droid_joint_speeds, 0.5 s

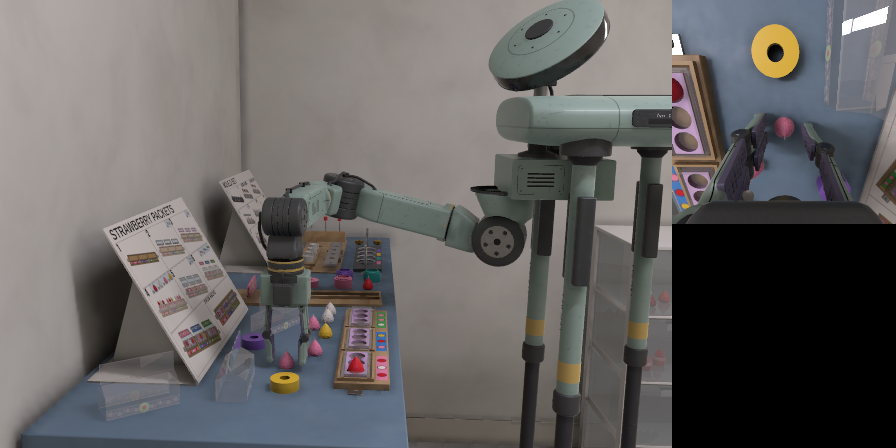R joints 15 102 -88 98 103 -90 -7, 649 295 30, 0 0 -100, 100 0 0, 45. Torso joints 593. Base. Camera 491 1388 447, 6 -98 -16, -100 -7 1

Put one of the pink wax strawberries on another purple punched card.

[0.00, 0.00, 0.00, 0.00, 0.00, 0.00, 0.00, 0.85, 0.000, 0.000, 0.000, 0.000]
